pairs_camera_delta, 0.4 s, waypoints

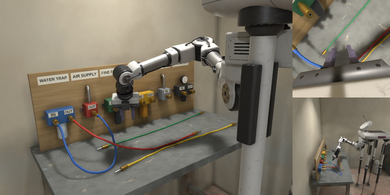R -83 86 1067, 4 78 63, 100 -5 0, 34. Base. Camera 488, -4 -97 -24

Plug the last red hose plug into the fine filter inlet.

position x=+141 y=+14 z=+56 rotation rx=-0.9 ry=+23.5 rz=+6.2 | base forward=+0 left=+0 turn_left=+0.0
